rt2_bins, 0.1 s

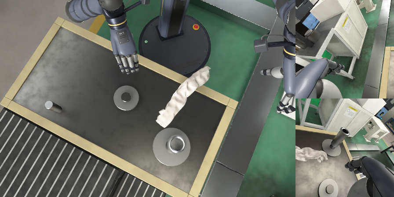R 331 -388 296, 0 0 -100, 100 0 0, 96, tips 15 -12 123, 21 106 124, 4 106 125, -13 107 122, -28 104 102. L 628 -49 454, 0 0 -100, -100 0 0, 96, tips 15 12 123, 21 -106 124, 4 -106 125, -13 -107 122, -28 -104 102. Camera 687 -443 1093, -22 8 -97, 31 95 1

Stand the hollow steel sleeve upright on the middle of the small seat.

0 136 130 126 131 127 126 0 128 128 128 128 128 128 128 128 128 128 128 128 128 128 128 128 128 128 128 128 128 0 128 128 128 128 128 128 128 128 128 128 128 128 128 128 128
